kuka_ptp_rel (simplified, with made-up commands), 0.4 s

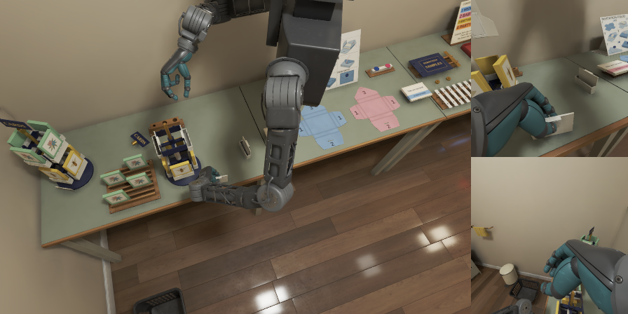R joints 72 -1 -63 106 53 -76 79, 362 255 616, -28 52 -81, 87 49 1, 19, tips 15 29 124, 23 64 125, 6 64 125, -10 41 66. L joints -14 40 -15 84 88 -65 -67, 273 288 69, -37 -22 -90, -49 87 -1, 5, tips 14 -35 124, 24 -54 126, 6 -56 125, -10 -41 63. Torso joints 632. Base. Camera 56 804 1311, 11 -46 -88, -98 -21 -1

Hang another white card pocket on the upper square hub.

R: PTP_REL {A1 0.01, A2 0.05, A3 0.02, A4 0.03, A5 0.03, A6 -0.03, A7 -0.03}
R: GRIP(19.4)
L: PTP_REL {A1 -5.07, A2 3.49, A3 0.02, A4 19.18, A5 -6.07, A6 2.81, A7 15.38}
L: GRIP(0.0)
L: SET_thumb({thumb_x 0.9, thumb_y 0.5, thumb_z 0.6})
L: SET_ring({ring_x 0.0, ring_y -0.5, ring_z -3.5})
